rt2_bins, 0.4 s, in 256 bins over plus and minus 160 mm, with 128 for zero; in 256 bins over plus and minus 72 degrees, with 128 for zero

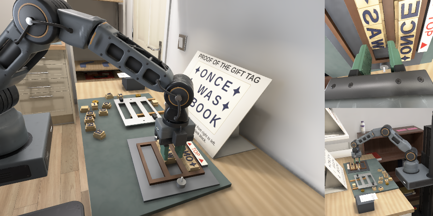R 526 -269 61, 0 0 -100, 100 -9 0, 34. Base. Camera 303 -653 421, 38 81 -45, 92 -39 8

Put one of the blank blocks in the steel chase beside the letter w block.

0 145 188 138 128 128 98 163 128 128 128
